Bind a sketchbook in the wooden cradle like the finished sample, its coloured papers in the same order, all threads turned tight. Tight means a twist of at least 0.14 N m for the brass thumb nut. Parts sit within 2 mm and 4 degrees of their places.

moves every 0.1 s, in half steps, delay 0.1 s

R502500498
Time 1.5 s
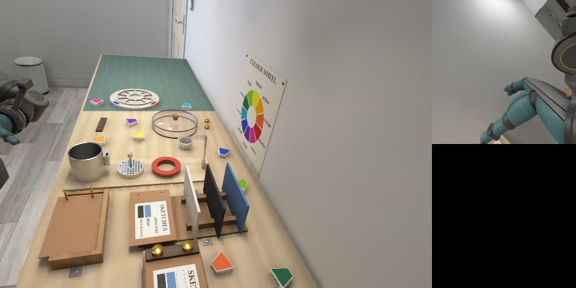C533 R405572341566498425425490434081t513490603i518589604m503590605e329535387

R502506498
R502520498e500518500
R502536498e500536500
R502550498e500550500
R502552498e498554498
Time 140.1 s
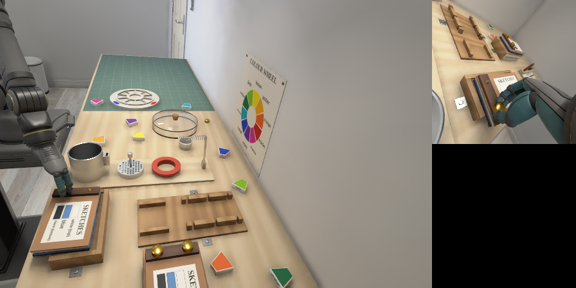C533 R418619368500600501562501421014t512525604i520551605m505553606e355525431

R502500502498574502500
R502500500498602502500
R502498500496630502500
R502498500496646502500
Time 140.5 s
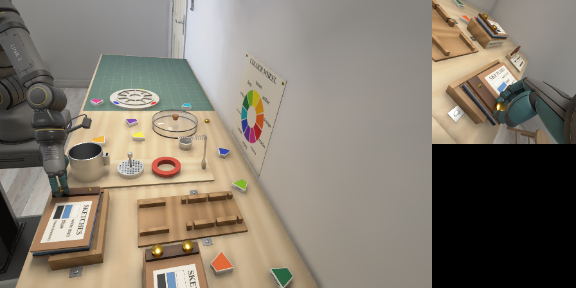C533 R418619368501600502524502403014t512525604i520551605m505553606e358526432

R502498500496652502500
R502498502496654504500
R502498504498654504500t503512497m499488495
R502498504500654504500t503512497i498493498m499489495
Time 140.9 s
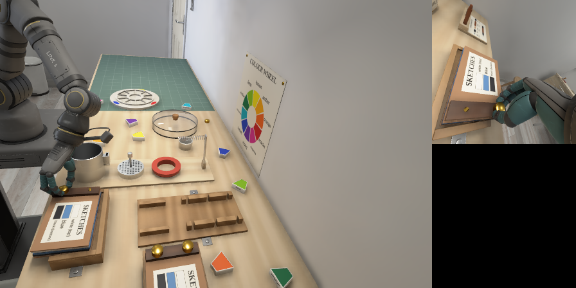C533 R418619367501600500447501415014t513524604i520550605m505552606e374530432

R502500506500628502500t501506499i499497499m500495498
R502500506500586502500t499500500i500501500m501501500
R504500506500546502500t499499500m501502500
Rt500498500i500501500m500502500
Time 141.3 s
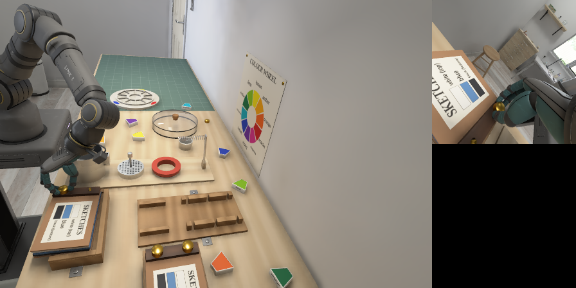C533 R418619368500600500406500465017t513524604i521552605m506554606e388540428

R502500502500508500500t500497500i500501500m500501500
Rt500496500i500502500m500502500
Rt500495500i500507499m500507499
Rt500497500i499507499m499508499
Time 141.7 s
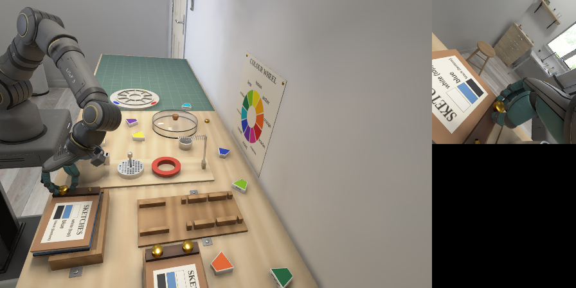C533 R419619368500600500404500471022t513521604i521555606m506556606e390542428

hold
Ri499502500m500501500
R500498500500480500500m500498500
R498498500500450500500
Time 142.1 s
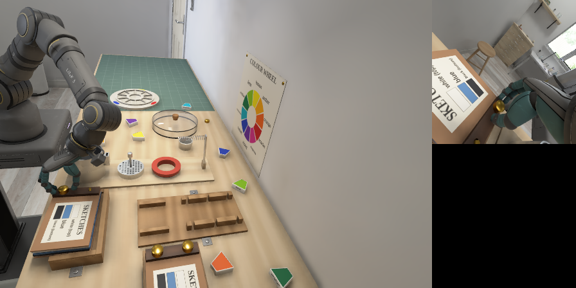C533 R419619368500600500405500470031t513518604i520561605m505562605e390542428

R498498500500422500500i500499500
R498500502500406500500i500501500
R498500502500420500500t500504500i500496500m500495500
hold
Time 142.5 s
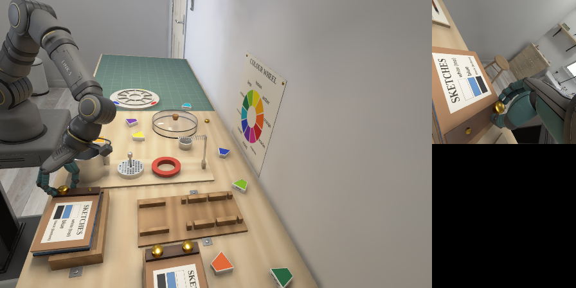C533 R418619368500600500423500436030t513518604i520561605m505561605e384537431

R502500502500474500500m500495500
R502500500500488500500t500503500i500496500m500495500
Rt500503500m500495500
R500500500500500500500i500496500m500497500
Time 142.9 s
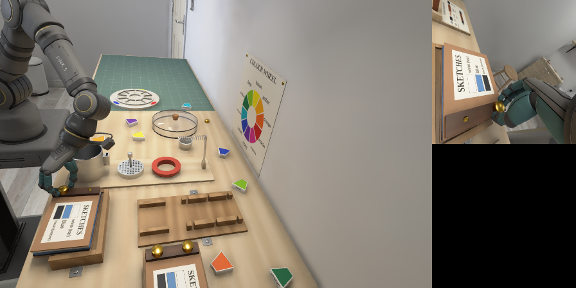C533 R418619368500600500435500424020t513522604i520556605m505554605e380534432

Rt500503500i500496500m500501499
R500500502500500500500t500499500i500496500
Rt500506498i500498499m500495498
R502500500500502500500t501515495i499494498m500490497
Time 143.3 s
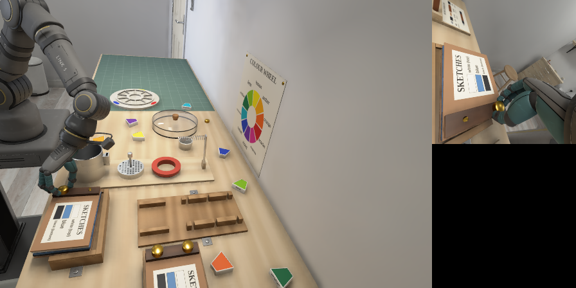C533 R418619368500600500435500424018t513523604i520554606m505555605e380533432

R502500500500526500500
R504498500500562500500t502516495i498492497m500491497
R504498498500594500500t502517494i498491497
R506500498500616500500t503518494m499490496
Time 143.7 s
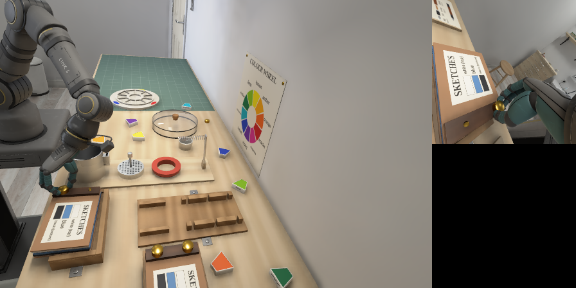C533 R418619368501600500423500437015t512526603i520553605m506553605e382535432

R504500498500624500500t504520493i499491497m499489495
R504500498500628500500t506523491i499490496m499487494
R504500498500628500500t507524490i498489496m499486493
R502500498500628500500
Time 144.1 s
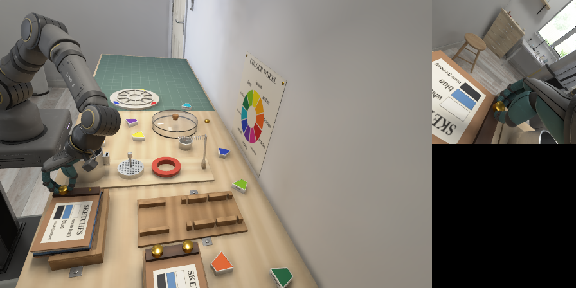C533 R418619368501600499400501497014t510526603i520552604m505553605e392544426

R502500498502606500500
R502500498502570500500t507522492
Rt503511497i499495499m501494498
Rt500499500i501500500m501500500
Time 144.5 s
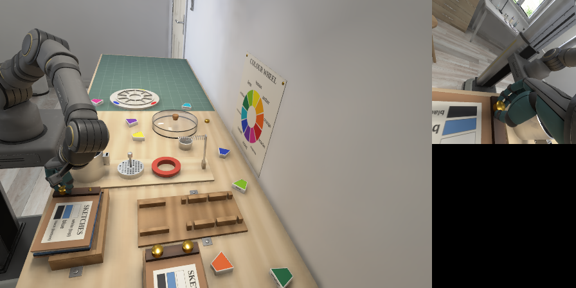C533 R419619368500600500412500547013t510527603i520553605m504552605e396552417

R502498500500504500500t500499500i500501500m500501500
Rt500498500i500501500m500501500
R500500500t500498500i499502500m500502500
Rt500497500i499503500m500503500
Rt501494501i499506500m500506500
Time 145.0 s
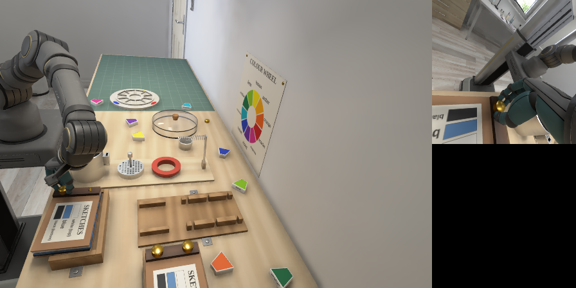C533 R419619368500600500414500550019t510524603i520556605m504556606e396553416

Rt502495501i500506500m501506500
Rt503496501i500503500m501503500
hold
Ri500499500m500499500
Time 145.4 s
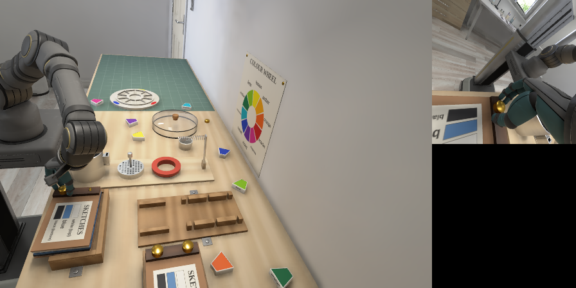C533 R419619368500600500414500550030t512519605i520561605m505561606e396553416

R500496500t500496500i500502500m500503500
R500488500t500496500
R502470500
R502448502500498500500t501500500i500500501m500499500
R507436511498478500500i500499500m500499500
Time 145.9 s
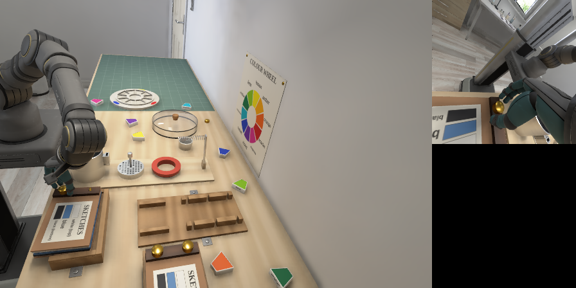C533 R419617368500600500414500550035t512516605i520563605m505564606e396552416

R514438525498448500500t500501500i500499500
R525452540498414500500
R532466552498388500500
R537478557496370502500
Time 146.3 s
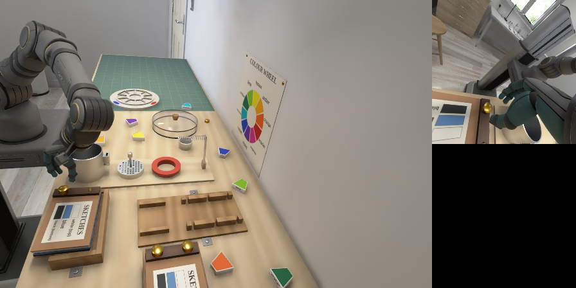C533 R420608370501600499405501531033t513516605i520562605m505563606e394547422

R537484561496362502500
R539488563496358502500
R539488565496358502500
R542490567496358500500
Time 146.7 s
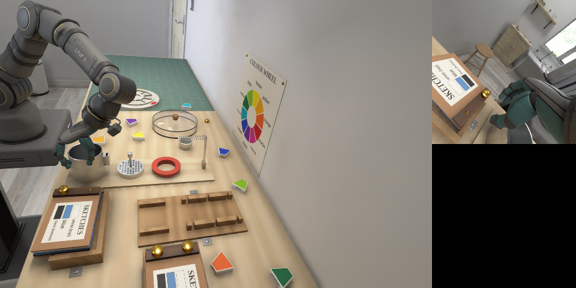C533 R426605379501600498408500462033t513516605i520562605m505563606e386537434

R542490567496358500500
R544490571496358500500
R544490573494358500500
R549490580494358498500
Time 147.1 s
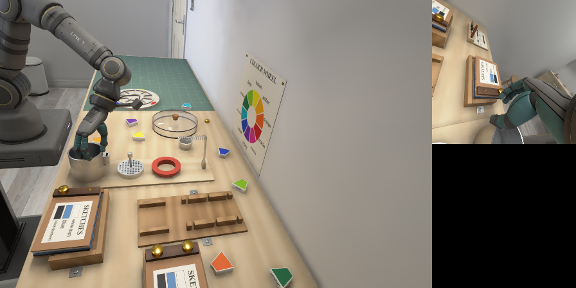C533 R432604389503600497460498408033t513516605i520562605m505563606e370529439

R551490586494358498500
R558488596494358497500
R563488605492358495500
R572488618489364493500
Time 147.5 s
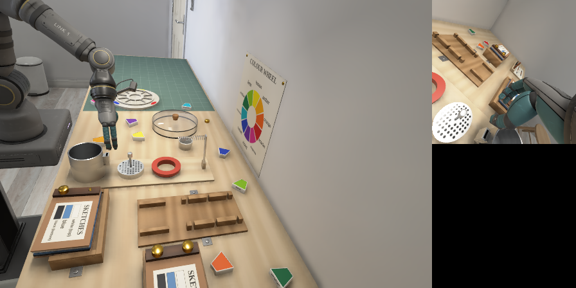C533 R440602402506600497534495406033t513516605i520562605m505563606e355525436

R579488630489372489500
R586490639491386487500
R590492645493398485500
R594496647493414485500
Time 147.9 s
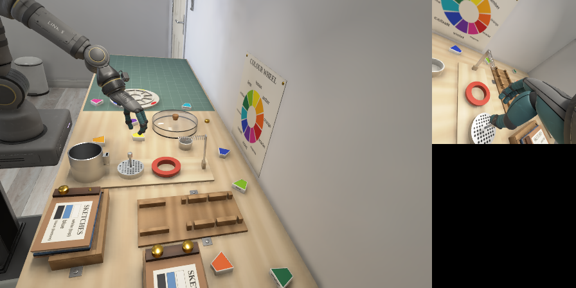C533 R451601421512599497587488451033t513516605i520562605m505563606e351525435

R597502649495428486500
R597506649497442488500
R597514649499454490500
R597518649501462492500
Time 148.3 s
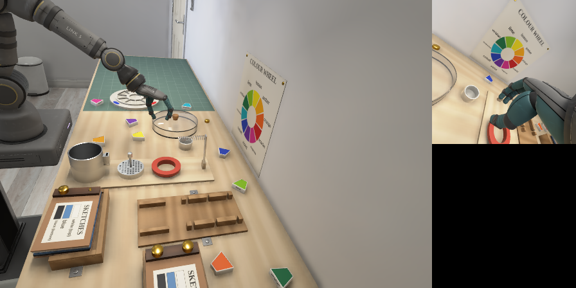C533 R465600445519598500598481493033t513516605i520562605m505563606e360526440

R597524649503468494500
R597530649504470496500
R595534649504474500500
R595540649502476502500
